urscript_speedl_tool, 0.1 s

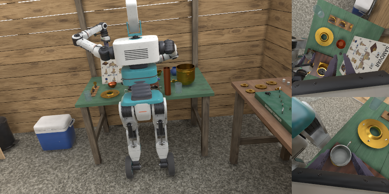R -213 835 1815, -43 87 -25, -50 0 86, 86. L -416 530 2062, 0 100 0, -50 0 86, 24. Base. Camera 1619, -4 45 89, 100 10 0

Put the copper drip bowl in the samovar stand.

speedl(in_tool([-0.001, -0.003, -0.130, 0.00, 0.00, 0.00]), a=5) # right
rq_move(84) # right
speedl(in_tool([0.006, 0.005, 0.181, 0.00, 0.00, -0.09]), a=5) # left
rq_move(144) # left
set_base([0.000, 0.000, 0.00])
